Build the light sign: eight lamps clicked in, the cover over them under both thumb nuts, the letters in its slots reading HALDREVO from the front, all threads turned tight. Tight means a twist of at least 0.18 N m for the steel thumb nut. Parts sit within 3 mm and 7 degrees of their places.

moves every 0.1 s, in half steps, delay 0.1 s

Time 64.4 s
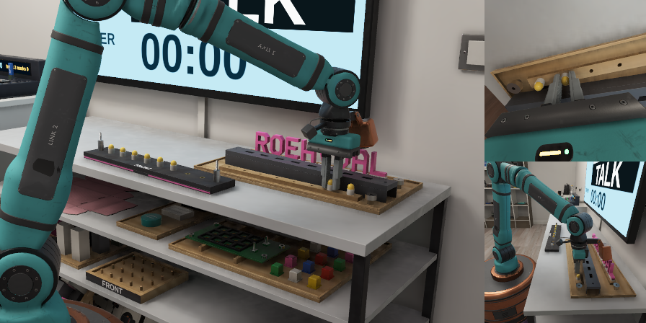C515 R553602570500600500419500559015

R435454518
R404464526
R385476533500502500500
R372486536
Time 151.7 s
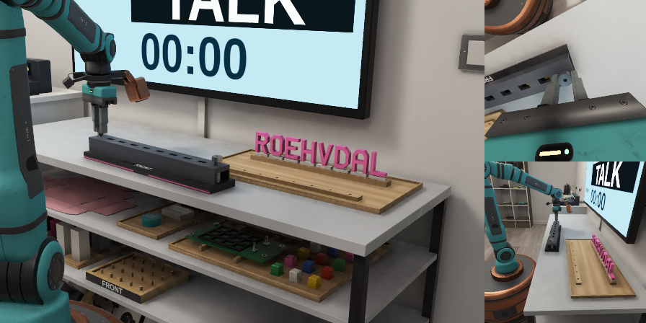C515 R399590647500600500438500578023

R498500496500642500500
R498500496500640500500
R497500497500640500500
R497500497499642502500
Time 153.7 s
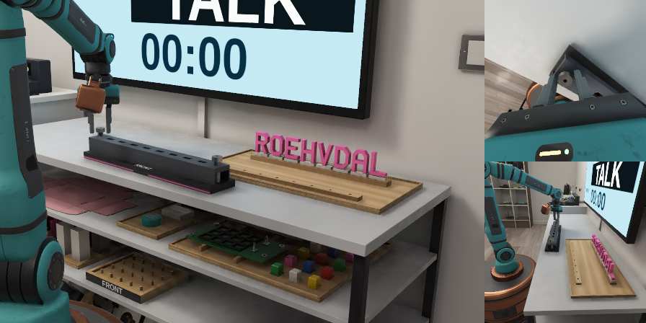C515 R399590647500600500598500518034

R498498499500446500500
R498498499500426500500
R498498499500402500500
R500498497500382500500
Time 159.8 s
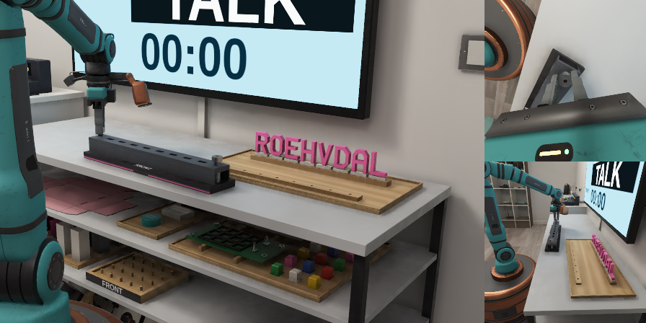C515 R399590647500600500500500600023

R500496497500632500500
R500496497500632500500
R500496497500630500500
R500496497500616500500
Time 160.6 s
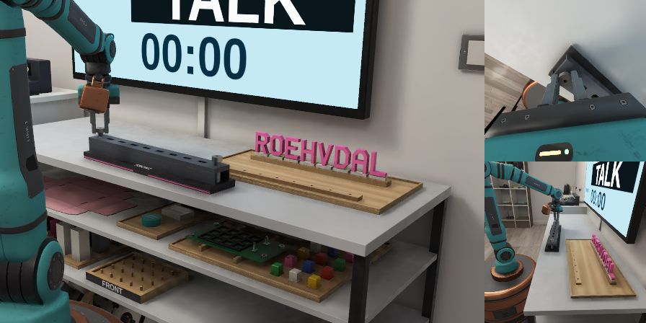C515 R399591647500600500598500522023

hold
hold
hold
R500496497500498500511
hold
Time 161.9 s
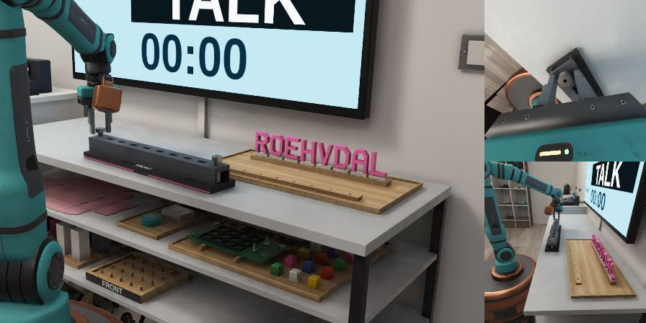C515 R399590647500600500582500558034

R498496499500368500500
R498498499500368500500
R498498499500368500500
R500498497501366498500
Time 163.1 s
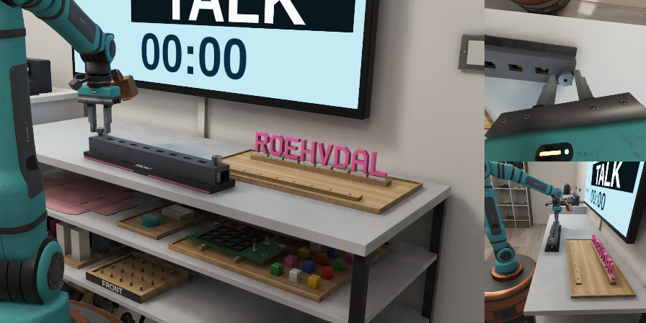C515 R399590647500600500401500512034

R498498499500368500500
R500498497500368500500
R500498497500368500500
R500498497500366500500
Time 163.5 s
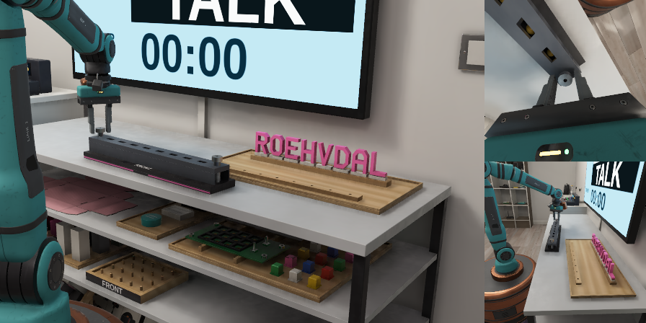C515 R399590647500600500415500447034

R500498497500366500500
R500498497499366502500
R498498499499368502500
R498498499500368500500
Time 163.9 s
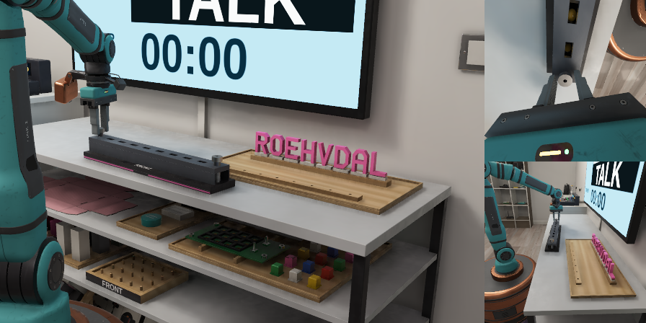C515 R399590647500600500486500401034

R498498499500368500500
R500496497500366500500
R500496497500376500500
R500498497500394500500
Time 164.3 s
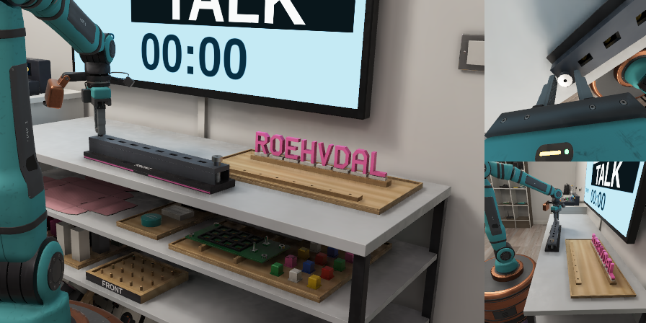C515 R399590647500600500551500414034

R498498499500424500500
hold
hold
R500498497498496499500
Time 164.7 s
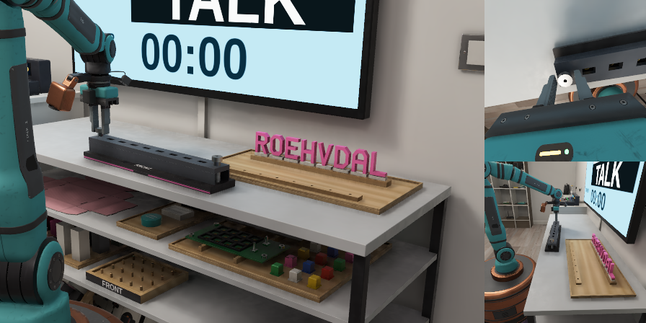C515 R399590647500600500581500442034

R500498497500498500466
R500498497500500500500
hold
hold
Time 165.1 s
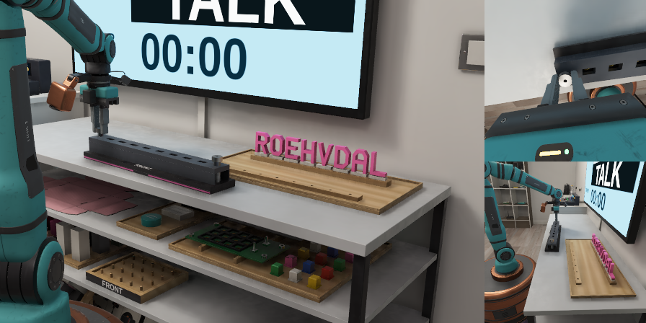C515 R399590647500600500582500443023

R500496497500516500500
R500496497500542500500
R500496497500574500500
R500496497500602500500
R498496499500620500500
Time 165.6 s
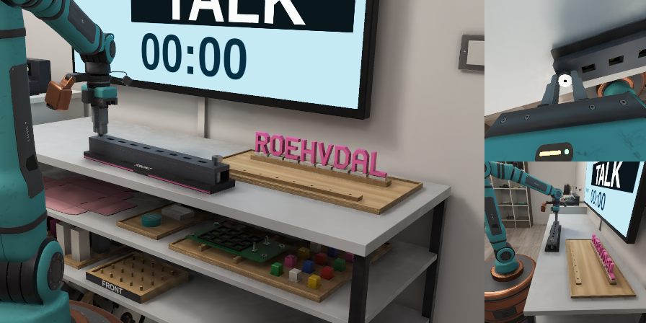C515 R399590647500600500569500428023

R498496499500630500500
R498496499500632500500
R498496499500632500500
R498496499500632500500
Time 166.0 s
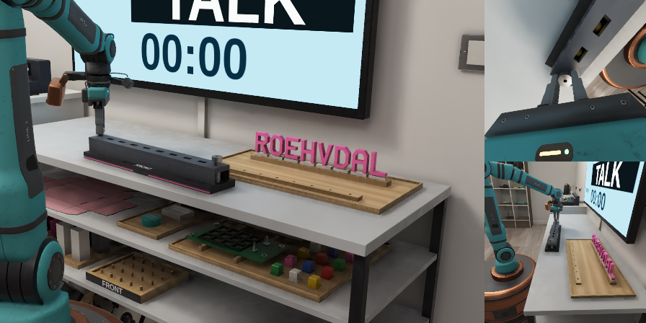C515 R399590647500600500504500400023

R498496499501634498500
R498496499501634498500
R498496499500634500500
R498496499500632500500
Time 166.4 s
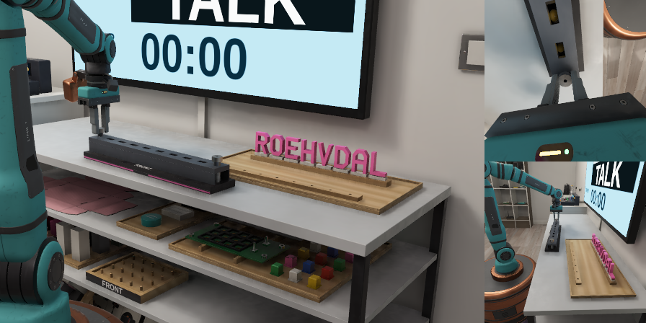C515 R399590647500600500433500425023

R498496499500632500500
R498496499500632500500
R498496499500634500500
R500496500500634500500
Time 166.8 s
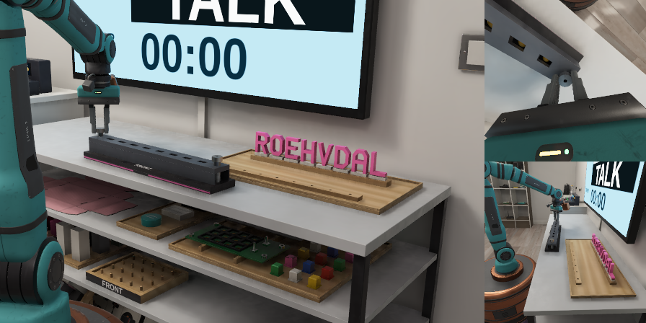C515 R399591647500600500400500493023

R500496500500634500500
R500496500500634500500
R500496500500634500500
R500496500500632500500
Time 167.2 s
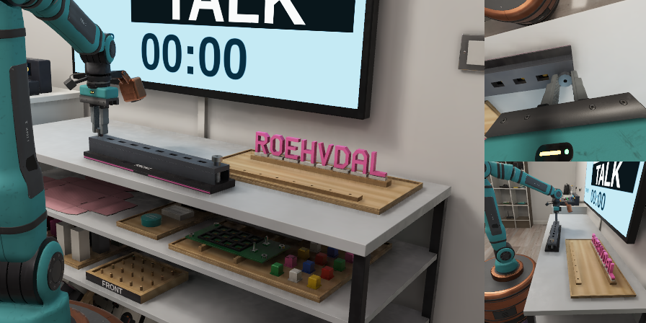C515 R399591647500600500424500565023

R500496500500632500500
R501496498500632500500
R501496498500634500500
R501496498500634500500
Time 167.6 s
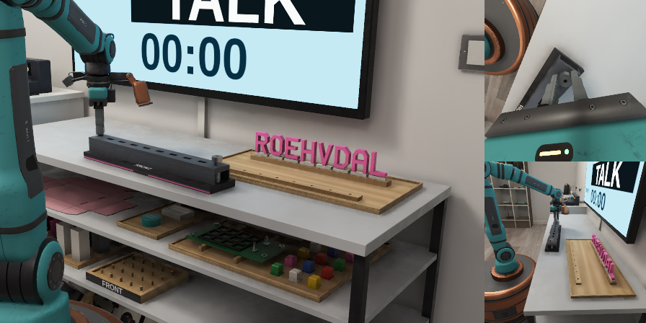C515 R399591647500600500490500600023

R500496497500634500500
R500496497500632500500
R500496497500632500500
R500496497500624500500
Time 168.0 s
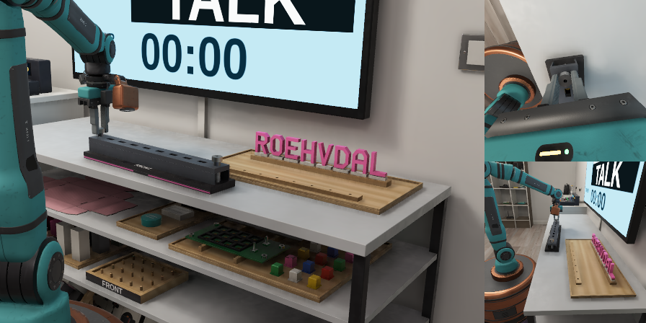C515 R399591647500600500570500572023

R500496497500606500500
R500496497500576500500
R500496497500542500500
R500496497500518500500
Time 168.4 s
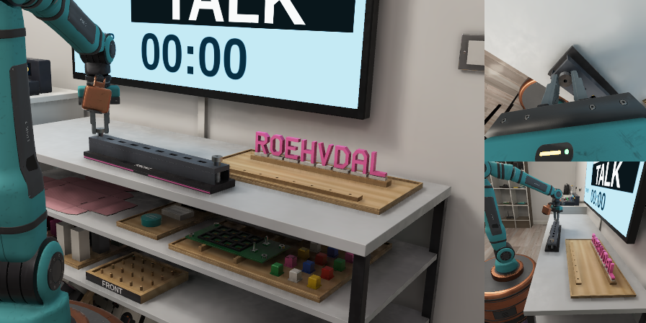C515 R399591647500600500597500525023

hold
hold
hold
R500496497500500500511
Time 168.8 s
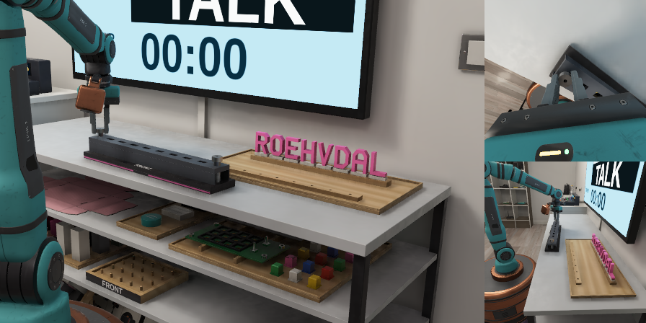C515 R399591647500600500598500517023

hold
hold
hold
R498498499500496500500
R498496499500472500500
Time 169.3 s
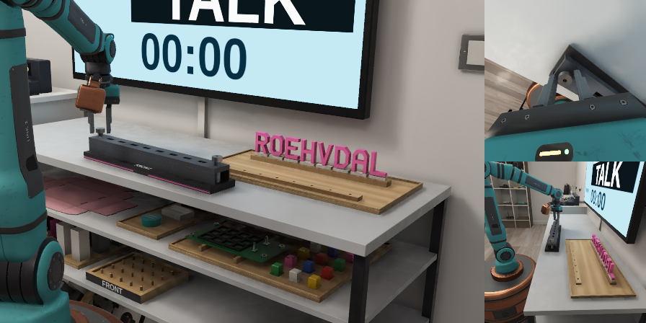C515 R399590647500600500598500518034

R498496499500444500500
R500498497500410500500
R500498497500388500500
R500498497500374500500
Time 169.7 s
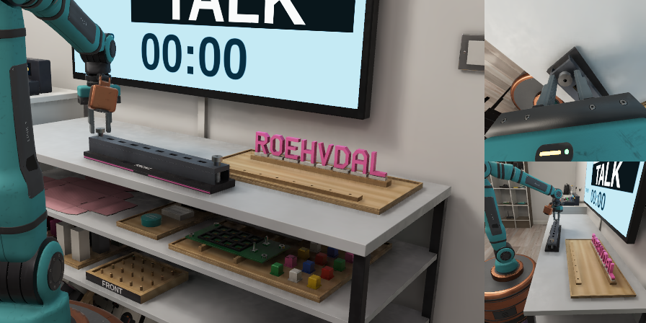C515 R399590647500600500587500550034

R498498499500368500500
R498498499501366498500
R498498499501366498500
R500496497501366498500
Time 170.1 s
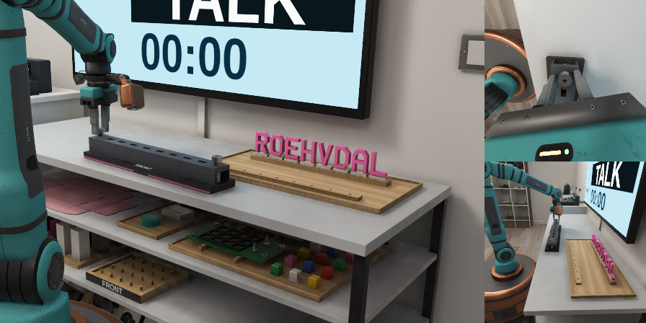C515 R399590647500600500519500598034

R500496497500368500500
R500496497500368500500
R500498497500368500500
R500498497502366501500
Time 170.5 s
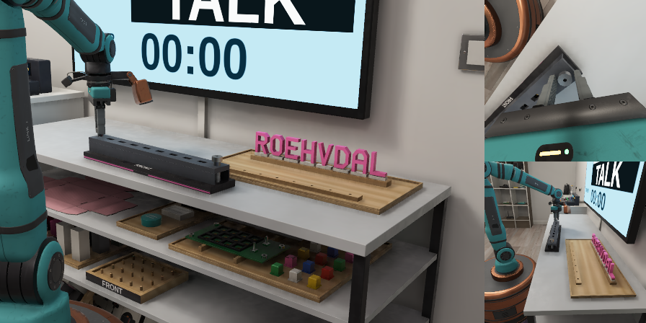C515 R399590647500600499454501589034

R500498497502366501500
R500498497502366501500
R498498499500368500500
R498498499500368500500
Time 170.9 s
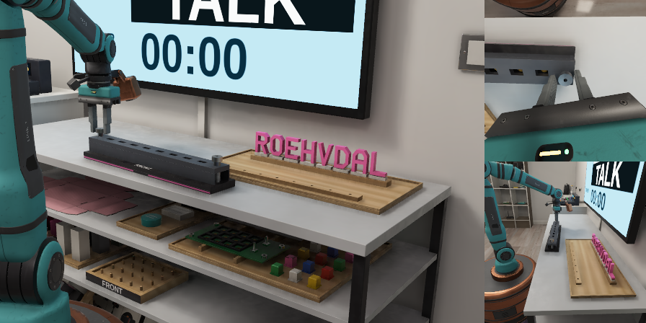C515 R399590647500600500402500521034

R498498499500368500500
R500496497500366500500
R500496497500366500500
R500496497500366500500
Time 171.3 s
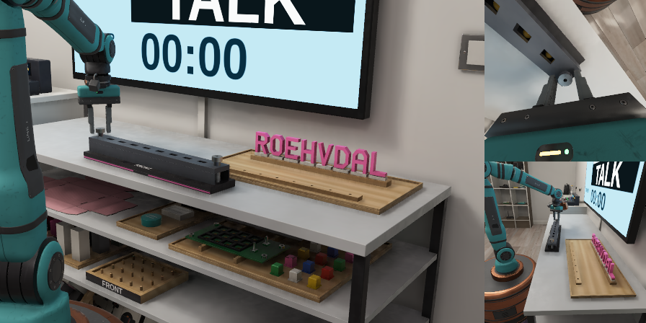C515 R399590647501600500410500455034

R500498497500368500500
R500498497499368502500
R498498499499368502500
R498498499499366502500
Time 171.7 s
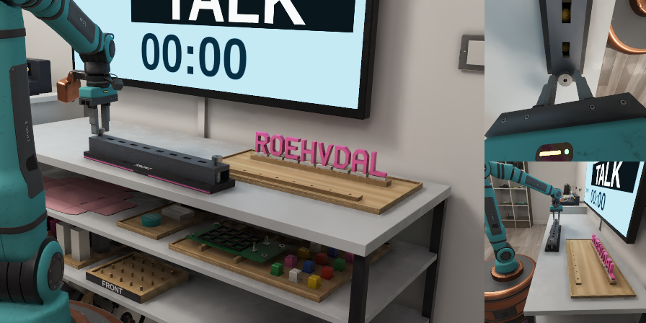C515 R399590647501600500467500406034

R498498499500366500500
R500498497500366500500
R500498497500370500500
R500498497500386500500
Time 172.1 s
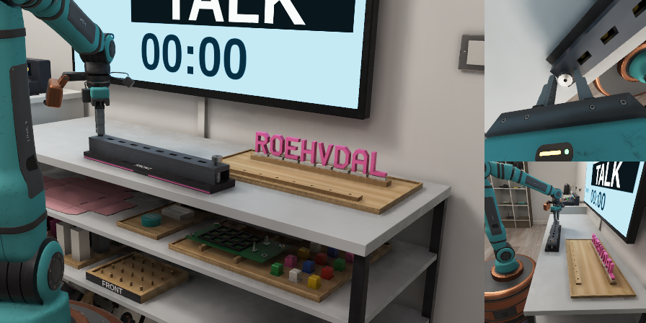C515 R399590647500600500543500410034

R498498499500408500500
R498498499500442500500
hold
hold
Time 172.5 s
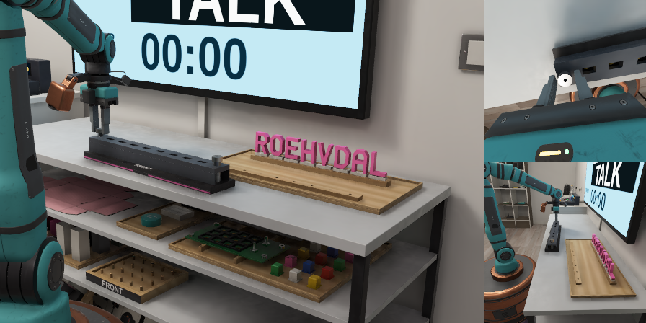C515 R399590647500600500581500442034

R500496497500498500466
hold
hold
hold
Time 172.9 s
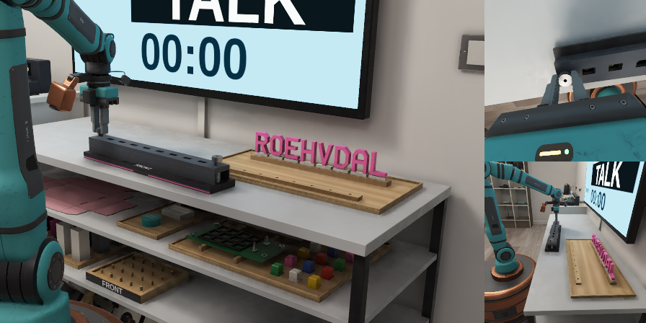C515 R399590647500600500582500443023

R500498497500504500500
R500498497500528500500
R500498497500558500500
R500498497500590500500
R500498497500612500500
